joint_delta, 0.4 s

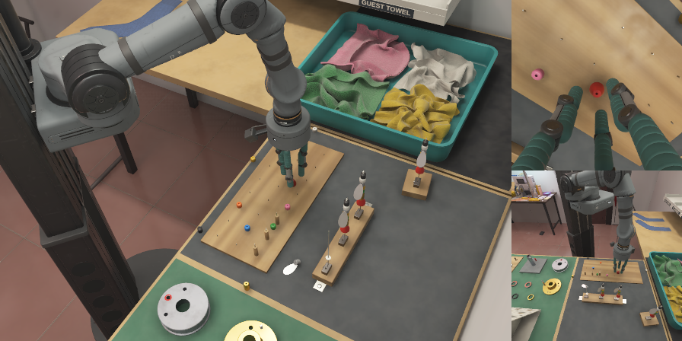R joints 75 -78 68 99 -4 14 -31, 466 -131 846, 0 0 -100, -51 86 0, 36. Torso joints 911. Base. Camera 185 -996 1908, 14 64 -75, 95 -31 -9

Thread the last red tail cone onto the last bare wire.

R495507529484505485500500
